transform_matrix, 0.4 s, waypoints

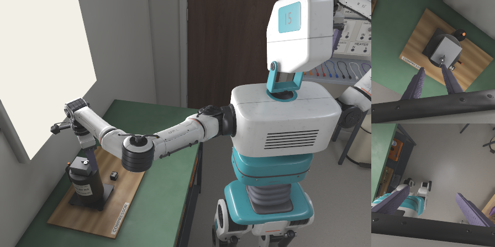R 306 -214 535, 0 0 -100, 0 -100 0, 128. L 85 684 248, 0 1 -100, 92 39 1, 46. Base. Camera -725 405 1090, 76 -8 -64, -10 -99 0
right matrix: 1.000 -0.001 0.000 0.306 -0.001 -1.000 0.000 -0.214 0.000 0.000 -1.000 0.535; gripper: 0.128
left matrix: -0.387 0.922 0.003 0.085 0.922 0.386 0.007 0.684 0.005 0.005 -1.000 0.248; gripper: 0.046
base: 0.000 0.000 0.000

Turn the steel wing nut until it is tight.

right matrix: 1.000 0.000 0.001 0.305 0.000 -1.000 0.001 -0.214 0.001 -0.001 -1.000 0.535
left matrix: -0.611 0.792 0.000 0.062 0.792 0.611 0.002 0.697 0.001 0.001 -1.000 0.248
